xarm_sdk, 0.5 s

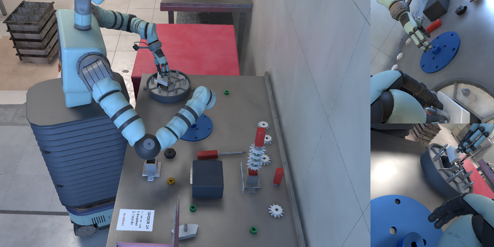R 429 -258 61, 0 -1 -100, -2 100 -1, 57, tips 13 4 105, 17 74 106, 3 74 106. L 373 18 109, 0 0 -100, -42 91 0, 6, tips 13 -31 105, 18 -50 105, 3 -49 105. Base. Camera 60 -1302 1089, 22 68 -69, 95 -31 0
right.set_servo_cartesian([428.6, -257.6, 60.8, -179.6, -0.2, -178.9])
right.set_gripper_position(604)
right.move_thumb(13.1, 4.3, 104.9)
right.move_index(17.5, 74.2, 105.7)
right.move_middle(3.2, 74.1, 105.7)
left.set_servo_cartesian([372.8, 17.7, 109.2, -179.7, 0.0, -155.4])
left.set_gripper_position(64)
left.move_thumb(13.5, -30.8, 104.6)
left.move_index(17.8, -50.4, 105.5)
left.move_middle(3.1, -48.6, 105.5)
base.move(0.0, 0.0, 0.0)

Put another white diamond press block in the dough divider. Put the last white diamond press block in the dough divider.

right.set_servo_cartesian([428.6, -255.0, 52.6, -180.1, -0.1, -178.9])
right.move_thumb(12.8, 3.9, 104.9)
right.move_index(17.4, 74.4, 105.7)
right.move_middle(3.2, 74.7, 105.7)
left.set_servo_cartesian([372.9, 20.2, 105.1, -179.1, 0.7, -155.9])
left.set_gripper_position(0)
left.move_thumb(14.3, -42.5, 100.3)
left.move_index(17.0, -43.9, 103.2)
left.move_middle(3.9, -43.7, 103.4)
base.move(0.0, 0.2, 0.0)
